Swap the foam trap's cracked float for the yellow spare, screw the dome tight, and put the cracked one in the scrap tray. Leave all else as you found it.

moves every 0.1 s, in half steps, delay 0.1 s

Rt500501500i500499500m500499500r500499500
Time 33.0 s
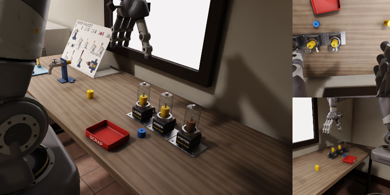C526 R490548454500600500440500580152t500408676i530590678m500590678r470590678e458464361

R504500497500506500500t500509500i500491500m500491500r500491500
R507500495500516500500t500512500i500488500m500488500r500488500
R514500487500536500500t500511500i500489500m500489500r500489500
R521500482500556500500t500508499i500490499m500490499r500490499
R529500477500574500500t500507499i500489499m500489499r500489499
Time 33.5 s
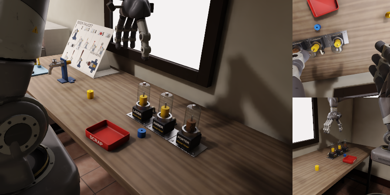C526 R492548452500600500457500590135t500419677i530578679m500578679r470578679e457463361

R536500472500590500500t500507499i500489499m500489499r500489499
R540500469500596500500t500507500i500488500m500488500r500488500
R541500468500598500500t500507500i500487500m500487500r500487500
R538502468500598500500t500508500i500487501m500487501r500487501
R538504468500598500500t500509500i500487500m500487500r500487500
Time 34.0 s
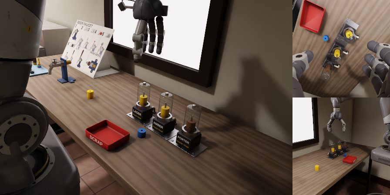C526 R502549444500600500543500590108t500429676i530560678m500560678r470560678e457463358

R540504469500598500500t500510500i500488500m500488500r500488500
R540504469500598500500t500510500i500488500m500488500r500488500
R538506468500598500500t500511500i500495500m500495500r500495500
R538508468500600500500t500511500i500495500m500495500r500495500
R540510469500600500500t500511500
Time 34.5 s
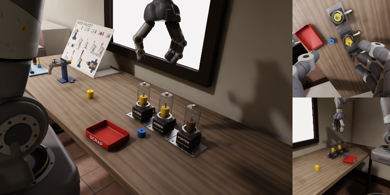C526 R513550435500600500599500517080t500442676i530545678m500545678r470545678e457462356

R540510469498598499500t500511500
R540512469498598499500t500502500i500498500m500498500r500498500
R540514469500598500500t500510498i500493499m500493499r500493499
R540518469500598500500t500501500i500499500m500499500r500499500
R538520468500598500500t500511498i500496499m500496499r500496499
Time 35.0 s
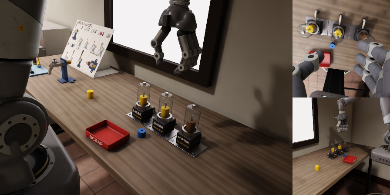C526 R524554427499600500570501429064t500453676i530540678m500540678r470540678e458463356

R538522468501598498500t500501500i500503500m500503500r500503500
R538524468498598499500
R540528469498598499500t500498501
R541530470500598500500
R537530470500592500500
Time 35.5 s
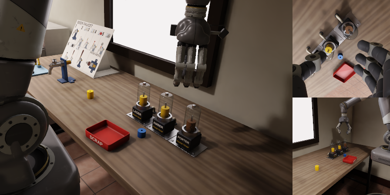C526 R535561418500600500483500401063t500456676i530542678m500542678r470542678e461464358

R531528473498580499500
R524522481499560497500
R515514490501538498500
R507506492500520500500
R502502496
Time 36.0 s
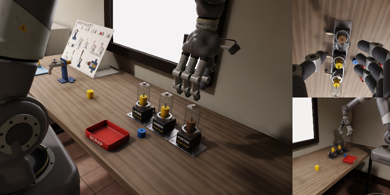C526 R542567413500600500431500428063t500455676i530542678m500542678r470542678e464465361

hold
hold
R500504500
R502522496
R504542493
R505566496
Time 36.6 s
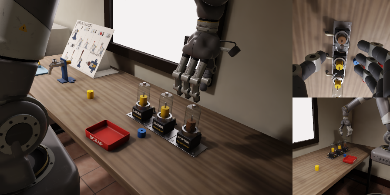C526 R542569412500600500430500428063t500455676i530542678m500542678r470542678e465466362

R504582497t500504500i500496501m500496501r500496501
R501574498i500499500m500499500r500499500
R498552499t500510499i500496500m500496500r500496500
R498526499501500498500t500506500i500494500m500494500r500494500
Rt500512500i500488500m500488500r500488500
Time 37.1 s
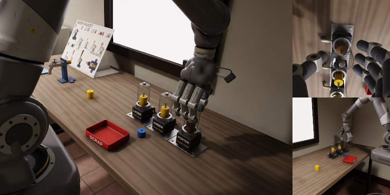C526 R543587412499600500430499428058t500459676i530540678m500540678r470540678e470469367

R500500500t500511500i500488500m500488500r500488500
Rt500512500i500488500m500498500r500488500
Rt500502499i500501500m500498499r500501500
Rt500510497i500499499m500492498r500499499
Rt500518494i500496498m500486497r500496498
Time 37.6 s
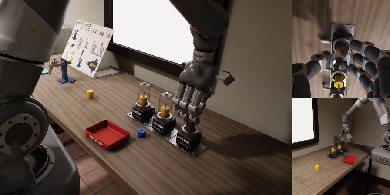C526 R543588412500600500430500428045t500467677i530526678m500536679r470526678e470469367

R500500500500498500500t500523492i500491497m500484496r500491497
R500500500500482500500
R500500500500462500500t500523492i500493499m500481496r500493499
R497498501500432500500m500480495
R495498502500406500500m500478495
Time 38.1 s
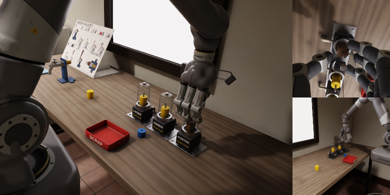C526 R544588412500600500441500419042t500471675i530520675m500536678r470520675e471469367

R494498499500396500500
R494498499500394500500r500496499
R495498497502394501500
R496498495502394501500t500516495m500483497r500497499
R496498495500394500500t500505499m500494499r500499500
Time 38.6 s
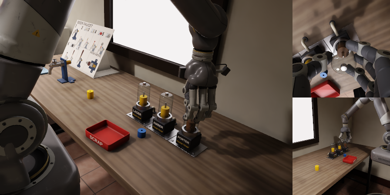C526 R543588413500600499531500405042t500471675i530517675m500536679r470519676e473469363

R496498495500396500500t500499500i500501500m500501500r500501500
R497498494502398501500
R499498493502400501500
R501500494500400500500e514500478
R502500496500400500500
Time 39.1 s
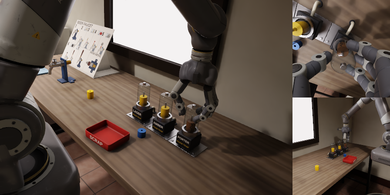C526 R542588412500600500596500474046t500468676i530519676m500538679r470520676e475468359

R502500496500402500500
R504500497500402500500t500502499
R504500497499402502500t500503499
R503500499499402502500
R503500499500400500500
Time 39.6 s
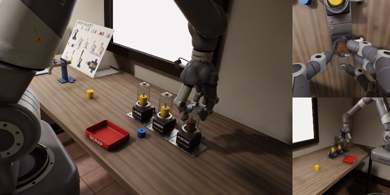C526 R542588411500600500577500563046t500468676i530519676m500538679r470520676e478469355

R503498499500398500500t500504499
R502498501500396500500m500499500
R504500502500396500500
R502500501500396500500t500504499
R501500503500396500500
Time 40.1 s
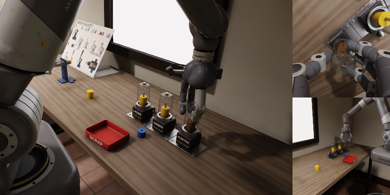C526 R543588410500600500490500599046t500468675i530519676m500538679r470520676e481469351

R501500503500396500500t500505499
R501498503500398500500m500498500
R501498503500408500500
R499500502500424500500t500504499i500501500m500499500r500501500
R497500501500452500500t500494500i500516501m500508499r500516501
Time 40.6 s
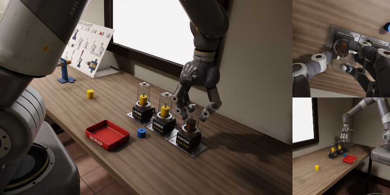C526 R543588411500600500413500549046t500469675i530519676m500538679r470521676e485470347

R497500501t500490500i500518502m500511499r500520501
Rt500489500i500517502m500510499r500519501
Ri500510501m500502500r500509501
Rt500496500m500496500r500502501
Rt500499500m500492500
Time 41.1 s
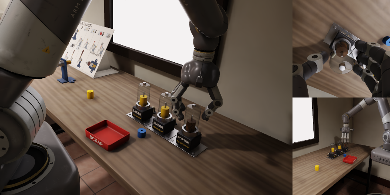C526 R543588411500600500404500529065t500459675i530537678m500547678r470540677e486471346

hold
R499500502500518500500e504502497
R497500501500544500500
R497500501500568500500
R496500503500588500500
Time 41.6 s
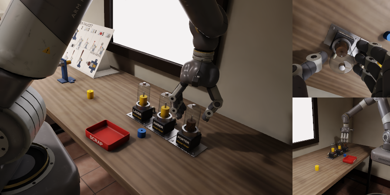C526 R543588411500600500410500544058t500458675i530539678m500540678r470540678e486471346

R499500502500600500500
R500498500500602500500
R500498500502600501500
R500500500502600501500
R501500498500602500500
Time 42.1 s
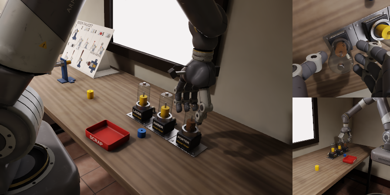C526 R542588412500600500481500598058t500458675i530539678m500540678r470540678e482469351

R501500498500602500500
R500500500500602500500
R500500500500602500500
R500500500500602500500
R500500500500600500500
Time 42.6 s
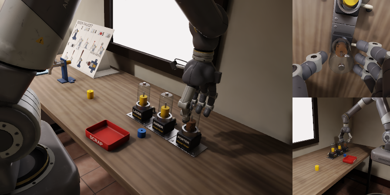C526 R543588411500600500572500570058t500458675i530539678m500540678r470539678e479469355

R500500500500602500500
R500500500500602500500
R500500500500602500500
R500500500500600500500
R498500499500602500500
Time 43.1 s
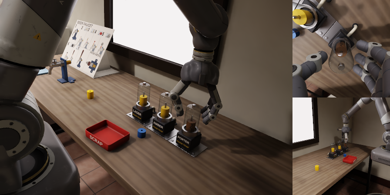C526 R543588411500600500598500479058t500458675i530539678m500540678r470539678e476468359

R498500499500602500500
R500500500500600500500
R500500500500600500500e493500508
R500500500500602500500
R501498498500602500500
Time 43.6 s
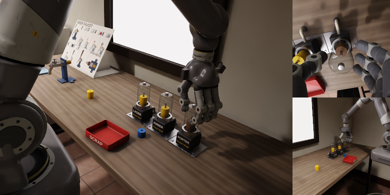C526 R543588411500600500537500407058t500458675i530539678m500540678r470539678e473468362

R499500502500602500500
R500500500500602500500m500499500r500499500
R500500500500590500500t500509500i500492500m500491500r500491500
R501500503500574500500t500502500i500499500m500498500r500499500
R501500503500546500500t500510498i500495499m500495499r500495499
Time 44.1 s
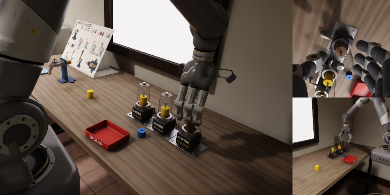C526 R543588411500600500446500416056t500459675i530538678m500538678r470538678e470469366

R502500501t500504500i500496500m500495500r500495500
R503500499500486500500i500496501m500495500r500495500
R500500500500458500500t500498501i500497501m500501500r500496500
R500500500498432499500t500499501i500500501m500499500r500500501
R499500502498412499500t500509498i500497499m500494499r500496499
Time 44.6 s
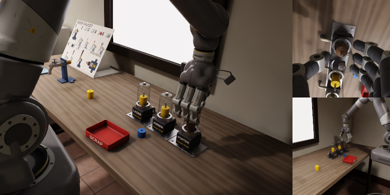C526 R543588412500600500441500419046t500465675i530532678m500534678r470531678e470469367

R499498502500402500500t500518495i500492498m500489498r500492498
R498498499502398501500t500523493i500489497m500486497r500489497
R498498499500398500500
R499498497500398500500t500520494i500493499m500483496r500493499
R500498496500398500500t500516495i500498500m500484497r500497500
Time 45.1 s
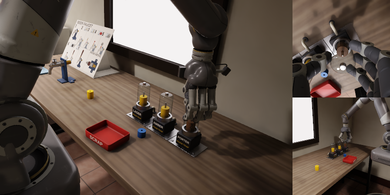C526 R542588412500600500529500404042t500470675i530523676m500535678r470522676e472469363

R501498494502398501500t500511497i500501501m500486498r500500501e513498477
R502498496502398501500t500508498i500503501m500488498r500504501
R502498496500398500500t500505499i500505501m500489498r500505501
R502500496500398500500t500503499i500505501m500491498r500505501
R502500496502398501500t500502499i500505501r500504501
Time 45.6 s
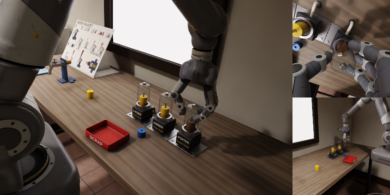C526 R542588411500600500596500471043t500469676i530523676m500536679r470522676e475468359

R501500498502398501500t500502500m500492499r500503501
R501500498500398500500t500505499i500501500m500491498r500501500
R500500500498398499500t500509498i500498500m500489498r500499500
R500500500500398500500t500510497r500498499
R501500498499398502500
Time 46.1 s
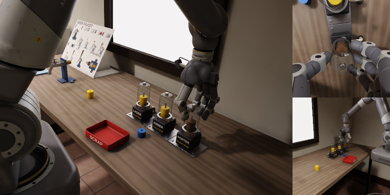C526 R542588411501600500577500564044t500467676i530527677m500535679r470525677e478468355

R501500498500398500500t500509498
R500500500500400500500t500508498m500490498
R500498500500400500500t500507499
R502500501500398500500i500501500r500500501e517506482
R499500502500398500500t500506499m500491498r500501501
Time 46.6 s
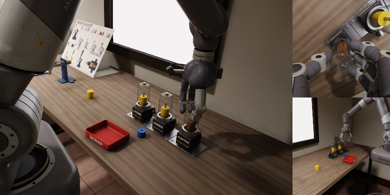C526 R543587411500600500490500599043t500468676i530525677m500535679r470524676e481469351

R499500502500398500500
R499500502498398499500t500505499i500501500r500501500
R500500500498408499500t500504499i500501500m500492498r500501500
R498500499499426502500m500493499
R498500499499454502500t500502499m500497499
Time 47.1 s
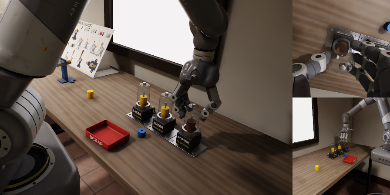C526 R543587411501600500413500549044t500467676i530526677m500535679r470525677e485470347

Rt500501500m500501500
R498500499500500500500t500499500i500501500m500502500r500501500
Rt500498500i500503500m500503500r500503500
Rt500496500i500504500m500504500r500504500
Rt500491500i500511501m500508500r500512501
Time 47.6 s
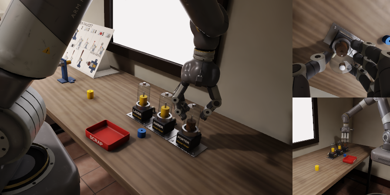C526 R543587411500600500405500531047t500466676i530528677m500536679r470526677e486471346

Rm500504500r500511501
Rt500495499m500501499r500510500
Rt500498500i500504500r500505500
R500500500500516500500
R500500500500542500500m500499500
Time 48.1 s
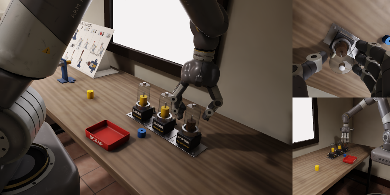C526 R543587411500600500405500531059t500458676i530538678m500540678r470539678e486471346

R497500501500568500500
R497500501500588500500
R499500502500598500500
R500498500500602500500
R500498500500602500500
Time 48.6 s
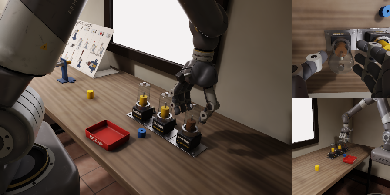C526 R543588411500600500446500584058t500458676i530539678m500540678r470539678e483470350

R500500500500602500500
R500500500500602500500
R500500500500602500500
R500500500500602500500
R500500500500602500500
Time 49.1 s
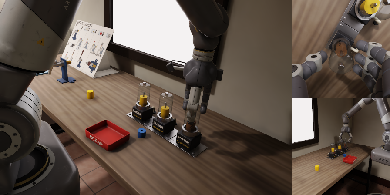C526 R543587411500600500541500591058t500458676i530539678m500540678r470539678e479469354

R500500500500600500500e493498508
R500500500500600500500
R501500498500602500500
R500500500500602500500
R498500499500602500500
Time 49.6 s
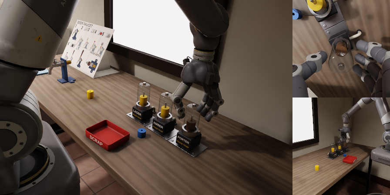C526 R543587411500600500599500517058t500458676i530539678m500540678r470539678e477469357

R500500500500602500500
R500500500500600500500
R500500500500600500500
R500500500500602500500
R500500500500602500500
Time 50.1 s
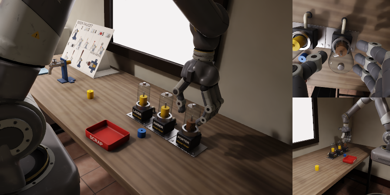C526 R543587411500600500569500428058t500458676i530539678m500540678r470539678e474468361

R498500499498602499500
R498500499498602499500
R500500500500602500500
R500500500500600500500t500501500i500499500m500499500r500499500
R502500501500590500500t500510500i500491500m500491500r500491500e496500507
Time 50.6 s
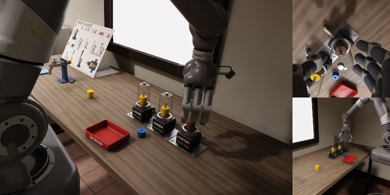C526 R543587411500600500477500403058t500458676i530539678m500540678r470539678e471468365

R503500504500574500500t500504499i500498500m500499500r500498500
R504500502500546500500t500511497i500494499m500495499r500494499
Rt500506500i500495500m500495500r500495500
R500498500500486500500t500504500i500495500m500495500r500495500
R500498500500458500500t500497501i500496500m500501500
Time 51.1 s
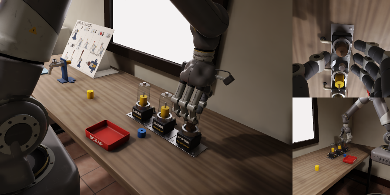C526 R543588412500600500429500430047t500465675i530534678m500535678r470534678e470469367

R497500501500432500500t500507498i500498499m500496499r500498499
R498500499500412500500t500516495i500494498m500491498r500494498
R498500499500402500500t500523492i500491497m500488497r500491497
R498498499500398500500t500521493m500488497
R499498497500398500500t500521494i500493499m500484497r500493499
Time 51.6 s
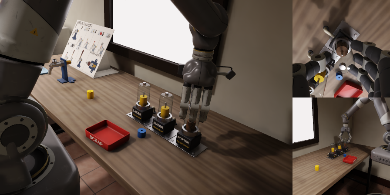C526 R543587412500600500488500401043t500469675i530526676m500535678r470526676e472469364

R500498496500398500500t500519495
R501498494500398500500t500517495i500498500r500499500
R501498494502398501500t500514496i500500501m500486498r500502501
R503498495502398501500t500509497i500502501m500488498r500504501
R505498496500398500500t500506498i500504501m500490498r500505501
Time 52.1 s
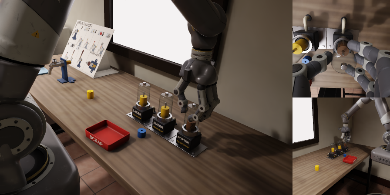C526 R542587412500600500576500435043t500470675i530521676m500537678r470520675e474468361

R504500497500398500500t500504499i500504501m500491499r500505502
R504500497502398501500t500503499i500505501m500492499r500505501
R504498497502398501500t500505499i500503501m500490499r500503501
R503500499500398500500t500507498i500501500m500490498r500501500
R500500500500398500500t500510498i500499500r500498500
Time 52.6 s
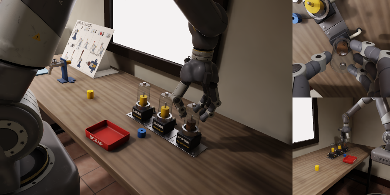C526 R542587411500600500596500528044t500468676i530526677m500536679r470527677e476468357

R500500500500400500500t500511497i500498499
R500500500500398500500m500490497e517504482
R502500501499398502500m500489498
R502500501499398502500t500509498
R501500503500398500500t500508498m500489498
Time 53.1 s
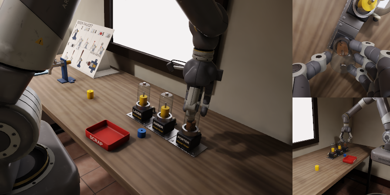C526 R543587410500600500531500595044t500469675i530525677m500536678r470525677e480469352

R499500502500398500500m500490498
R499500502500398500500i500501501
R499500502500398500500t500508498r500501500
R499500502499398502500
R497500501499408502500t500507498
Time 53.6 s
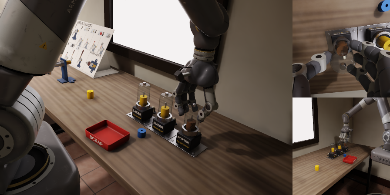C526 R543587411500600500437500578044t500468676i530526677m500536679r470525677e483470348

R497500501500426500500m500491499
R496500500500454500500t500503499m500496499
Rt500501500m500501500
R498500499t500499500i500502500m500502500r500501500
Rt500498500i500503500m500503500r500503500
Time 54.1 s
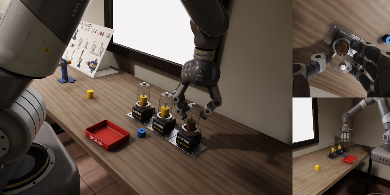C526 R543587411500600500405500531045t500467676i530526677m500536679r470526677e485471346

Rt500496500i500505500m500504500r500505500
R498500499500502500500t500492500i500511500m500508500r500512500
Rt500491500i500511501m500504500
Rt500494500m500500499r500509501
Rt500498500
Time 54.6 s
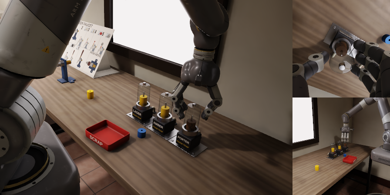C526 R543587411500600500405500532059t500461676i530535678m500542679r470535677e485470346

R500500500500516500500
R498500499500542500500
R497500501498566499500
R497500501500586500500
R497500501501598498500
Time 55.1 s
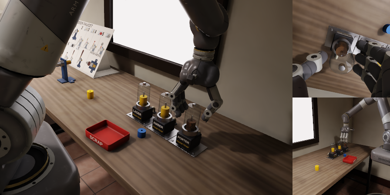C526 R543587411500600500419500559059t500458676i530539678m500540678r470539678e484470348

R498500499500600500500
R500500500500600500500
R502500501500600500500
R500500500500600500500
R500500500500600500500
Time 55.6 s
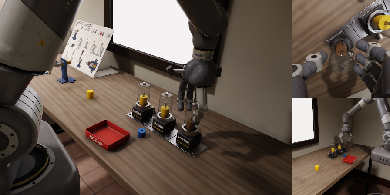C526 R543587411500600500501500600059t500458676i530539678m500540678r470539678e480469352

R500500500501600498500
R501498498501600498500
R500498500502598501500e494498506
R500500500502598501500
R501502498500600500500
